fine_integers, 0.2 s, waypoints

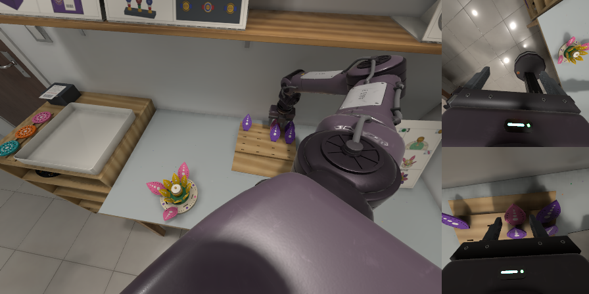R 339 -696 71, 10 -14 -98, -83 -55 0, 59. L 428 278 422, 0 0 -100, 0 -100 0, 110. Base. Head -45 54. Camera 106 -54 716, 42 -42 -81, -71 -71 0
33934,-69612,7120,26888,-14427,2345,5946,42778,27753,42209,-31410,-1,25,11000,0,0,0,-7862,9338

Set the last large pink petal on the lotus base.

34204,-69869,5256,26889,-14428,2393,5946,42818,27737,42196,-31423,0,31,11000,-9,-17,-3,-7847,9338
